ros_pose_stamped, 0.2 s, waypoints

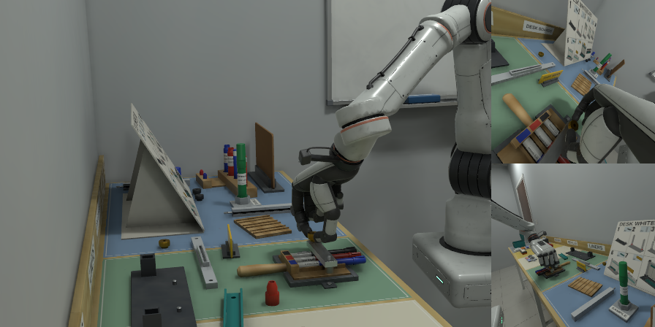R 477 185 42, 1 0 -100, 37 -93 0, 10, tips 25 44 155, 25 86 156, 9 63 98, -14 59 88, -31 58 80. Base. Camera 682 1458 483, -5 -98 -21, -100 6 -3
pose: {position: {x: 0.4771, y: 0.1852, z: 0.0422}, orientation: {x: -0.982, y: -0.189, z: -0.004, w: 0.002}}
gripper: {position: 0.0097}
thumb: {thumb_x: 0.0253, thumb_y: 0.0436, thumb_z: 0.1545}
index: {index_x: 0.0254, index_y: 0.0862, index_z: 0.1564}
middle: {middle_x: 0.0090, middle_y: 0.0630, middle_z: 0.0983}
ring: {ring_x: -0.0142, ring_y: 0.0594, ring_z: 0.0884}
little: {little_x: -0.0312, little_y: 0.0576, little_z: 0.0798}
base: {forward: 0.0000, left: 0.0000, turn_left: 0.000}

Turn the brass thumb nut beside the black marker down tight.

pose: {position: {x: 0.4773, y: 0.1853, z: 0.0422}, orientation: {x: -0.982, y: -0.189, z: -0.003, w: 0.002}}
gripper: {position: 0.0152}
thumb: {thumb_x: 0.0248, thumb_y: 0.0401, thumb_z: 0.1545}
index: {index_x: 0.0259, index_y: 0.0903, index_z: 0.1564}
middle: {middle_x: 0.0090, middle_y: 0.0631, middle_z: 0.0977}
ring: {ring_x: -0.0143, ring_y: 0.0594, ring_z: 0.0886}
little: {little_x: -0.0308, little_y: 0.0576, little_z: 0.0798}
base: {forward: 0.0000, left: -0.0001, turn_left: 0.000}
